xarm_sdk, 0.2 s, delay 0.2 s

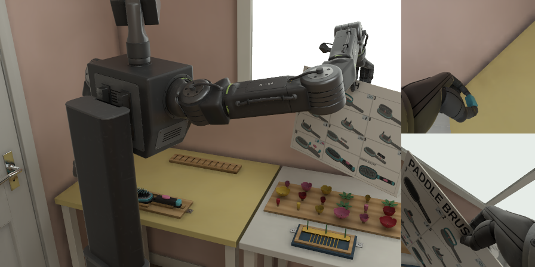R 559 -403 1327, 0 0 -100, 100 0 0, 0, tips 12 30 105, 16 42 105, 4 41 103, -11 38 102, -23 41 92. L 189 509 886, 0 1 -100, 30 -95 -1, 11, tips 13 -23 104, 13 -56 105, 5 -38 53, -9 -35 47, -18 -35 43. Base. Camera -708 -958 1758, 66 64 -40, 68 -73 -4
right.set_servo_cartesian([558.8, -402.9, 1327.2, 179.8, 0.1, 90.0])
right.set_gripper_position(0)
right.move_thumb(12.1, 30.2, 104.6)
right.move_index(16.1, 41.9, 105.3)
right.move_middle(3.7, 41.2, 102.6)
right.move_ring(-10.9, 37.9, 101.9)
right.move_little(-23.4, 41.3, 91.6)
left.set_servo_cartesian([188.7, 509.1, 886.1, -179.7, 0.0, 17.5])
left.set_gripper_position(119)
left.move_thumb(12.7, -23.0, 103.9)
left.move_index(12.7, -56.0, 105.0)
left.move_middle(5.4, -37.8, 52.9)
left.move_ring(-8.7, -35.2, 47.1)
left.move_little(-18.1, -34.8, 43.1)
base.move(0.0, 0.0, 0.0)

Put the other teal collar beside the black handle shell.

right.set_servo_cartesian([558.0, -402.4, 1328.6, 179.7, 0.2, 90.0])
right.move_thumb(12.0, 45.3, 98.5)
right.move_index(16.3, 32.2, 101.7)
right.move_middle(3.8, 39.8, 101.8)
right.move_ring(-10.3, 35.4, 100.9)
right.move_little(-23.3, 41.2, 91.5)
left.set_servo_cartesian([201.8, 443.5, 886.4, -180.2, 0.2, -3.0])
left.set_gripper_position(0)
left.move_thumb(14.0, -38.5, 99.0)
left.move_index(15.2, -39.5, 99.9)
left.move_middle(5.4, -37.3, 53.6)
left.move_ring(-8.4, -35.0, 47.3)
left.move_little(-17.8, -34.8, 43.2)
base.move(0.1, 0.2, 0.0)
